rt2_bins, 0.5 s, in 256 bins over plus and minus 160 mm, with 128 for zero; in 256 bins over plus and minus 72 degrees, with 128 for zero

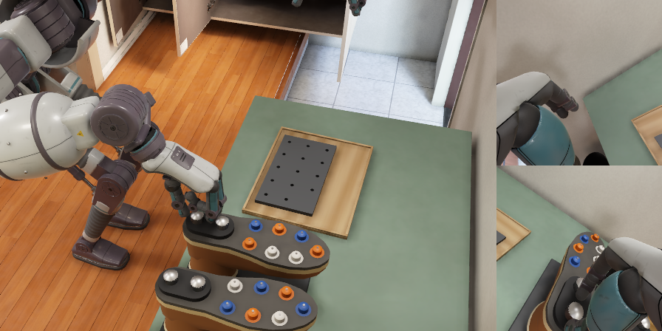R 625 -614 201, 0 -1 -100, 100 -3 0, 17, tips 22 32 153, 23 84 154, 9 54 92. L 760 -24 346, 0 0 -100, -100 0 0, 119, tips 22 14 152, 30 -130 154, 6 -130 154. Base. Camera 921 -1332 1052, -19 70 -69, 97 26 0

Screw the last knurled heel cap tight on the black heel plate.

0 128 130 128 127 128 213 220 128 128 128 128 128 128 128 128 128 128 128 128 128 128 128 0 128 128 128 128 128 128 128 128 128 128 128 128
